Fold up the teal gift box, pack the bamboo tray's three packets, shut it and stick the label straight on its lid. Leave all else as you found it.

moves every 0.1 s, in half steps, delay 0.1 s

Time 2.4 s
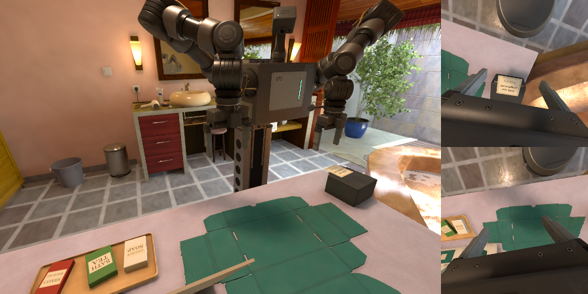C523 R504558384500600500589500545110e457465417 L603575429500600500589500546110e643463455

hold
R500496500 L500496500
R500488500e500488500 L500488500e500488500
R500476500e500476500 L500476500e500476500
R500462502e500462500 L500462500e500462500
R500452502e500456502 L500452502e500454502
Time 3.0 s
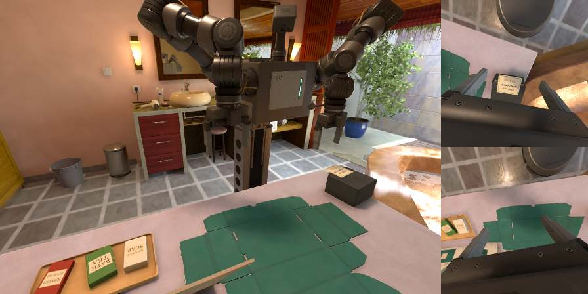C523 R504556383500600500589500545110e457463417 L603572429500600500589500546110e643460456

R500444502e501450504 L500444502e503448504
R500444500e500450502 L500446502e503448504
R500450500e500450500 L500450500e500452500
R502450500e500450500 L500452500e500452500
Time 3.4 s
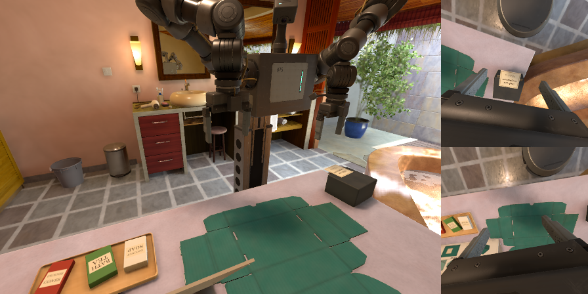C523 R504546384500600500589500545110e457454418 L603562429500600500589500546110e643451456

R502452500e500452500 L500452500e500452500
R500454500e500454500 L500454500e500454500
R500454502e500454500 L500454500e500454500
R500454502e500454500 L500454500e500454500
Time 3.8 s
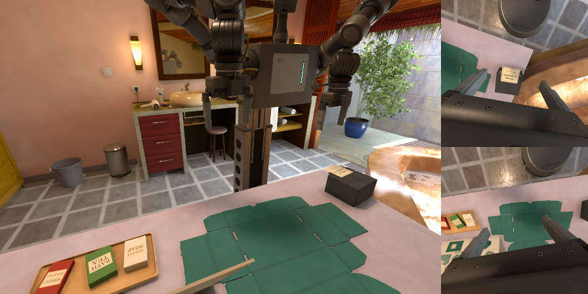C523 R504537384500600500589500545110e457445418 L603553429500600500589500546110e643442456

R500452500e500452500 L500452500e500452500
R500454500e500452500 L500454500e500452500
R500454500e500454498 L500454500e500454500
R500454500e500454500 L502456500e500454500
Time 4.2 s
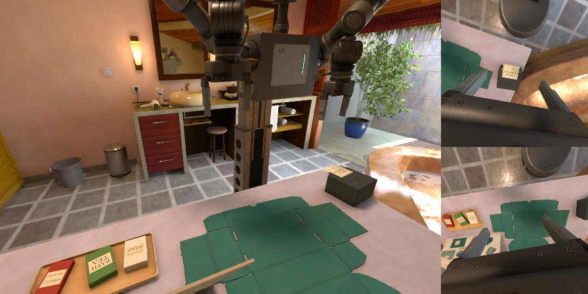C523 R504528384500600500589500545110e457436418 L603544429500600500589500546110e643433456

R500454500e500454500 L500454502e500454500
R500454500e500454500 L500454502e500454500
R500454502e500454500 L500454500e500454500
R500460502e500458498 L502460500e500458498
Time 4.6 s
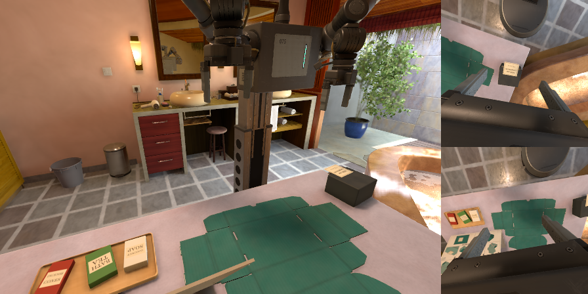C523 R504519384500600500589500545110e457427418 L603535429500600500589500546110e643424456

R502470500e499464494 L500470500e499464494
R500482500e499478494 L500482500e499478494
R500494500 L500494500
hold
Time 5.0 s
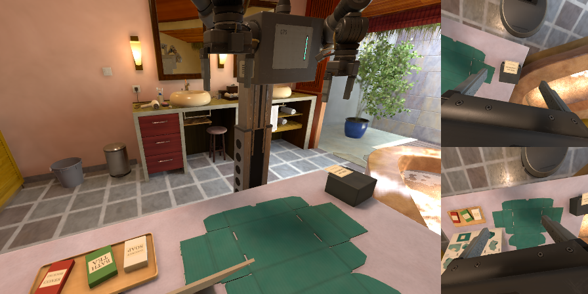C523 R504513384500600500589500545110e457420417 L603529429500600500589500546110e643417455

hold
hold
hold
hold
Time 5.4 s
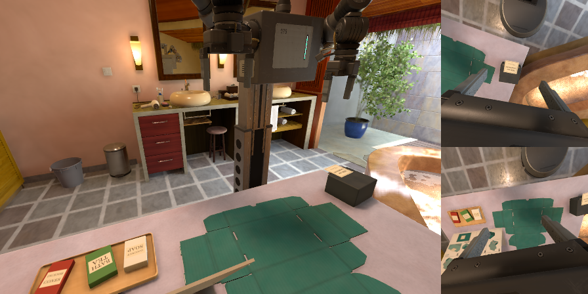C523 R504513384500600500589500545110e457420417 L603529429500600500589500546110e643417455

B500500505
B500500513
B500500522
R504498499 B500500530
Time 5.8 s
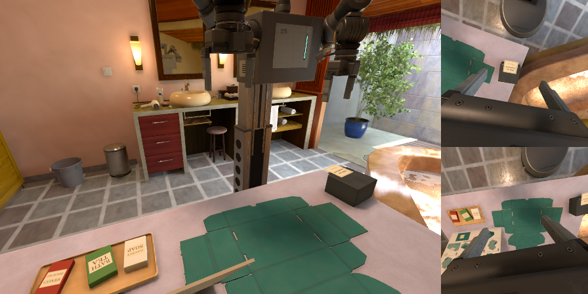C523 R506513383500600500588500547110e458420415 L604529429500600500588500547110e644417457

L504500501 B500500539
R504498499 B500500547
R504498501 B500500553
B500500560
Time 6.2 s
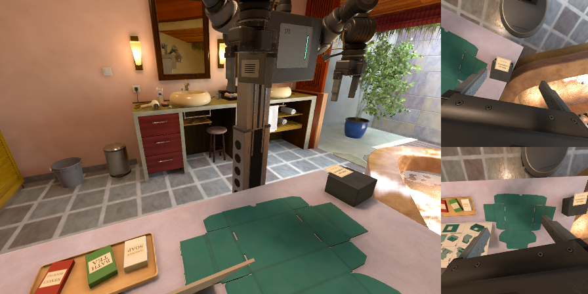C523 R521513377500600500583500556110e470420405 L614529434500600500583500556110e650417466

R502500502 B500500567
L502498502 B500500572
B500500576
R502498502 L503500504 B500500578
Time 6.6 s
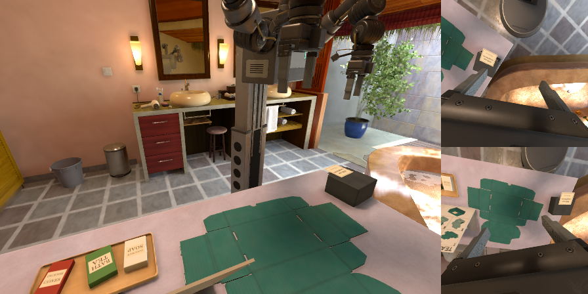C523 R548513372500600500571500571110e493420389 L628529445500600500571500571110e658417483

B500500583
B500500585
B500500586
R502498502 B500500585
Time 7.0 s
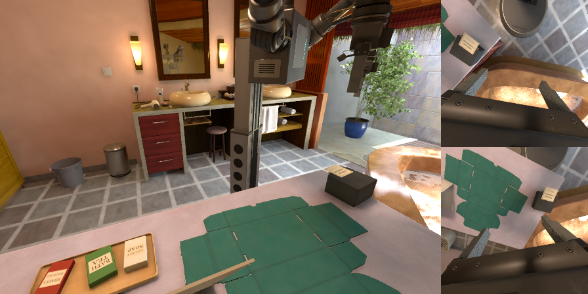C523 R583513372500600500552500585110e526420376 L644529463500600500552500586110e664417506

B500500585
B500500583
B500500580
B500500577
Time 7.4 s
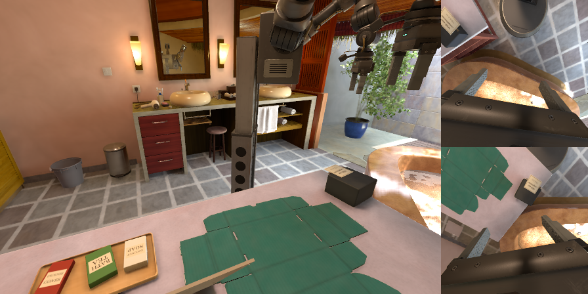C523 R622513383500600500527500596110e570419371 L655529487500600500527500596110e662417537

B500500573
R498500500 B500500568
B500500561
R498500498 B500500554
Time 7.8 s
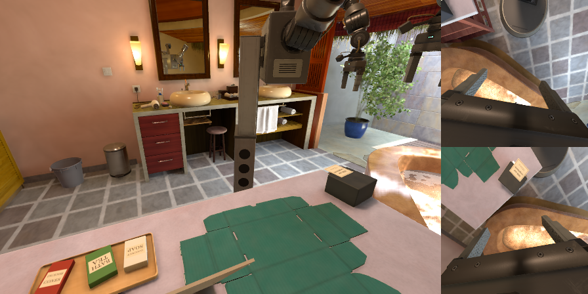C523 R646513397500600500509500600110e593419374 L659529505500600500508500600110e658417552

L500498498 B500500547
B500500539
R498500498 B500500532
R498500498 L498500498 B500500523
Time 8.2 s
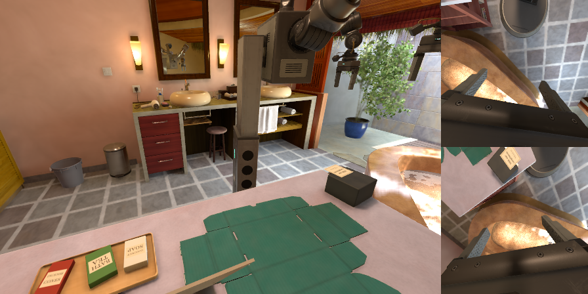C523 R662513410500600500494500600110e613419380 L660529518500600500494500600110e652417565

B500500515
R495498497
B495500501
R498500498 B487500500
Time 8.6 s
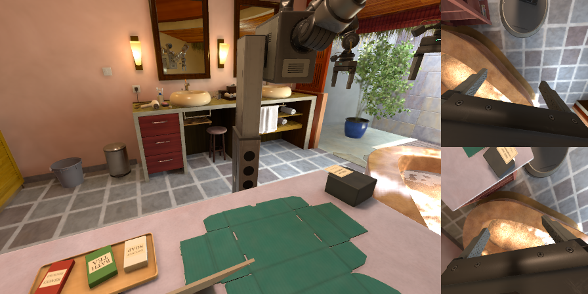C523 R667513414500600500489500599110e619420382 L660529523500600500489500599110e649417569

B477500500
B467500500
B458500499
B450500500
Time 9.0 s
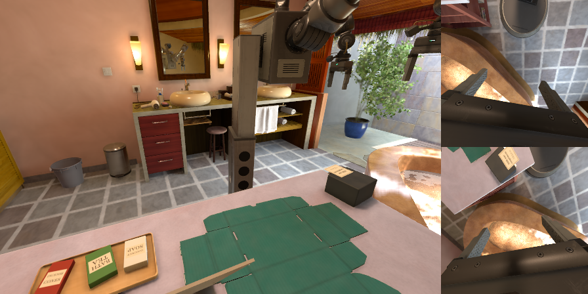C523 R657513413499600500489500599110e606420380 L650529522500600500489500599110e636417568

B444500500
L498498498 B439500500
B434500500
B431500500
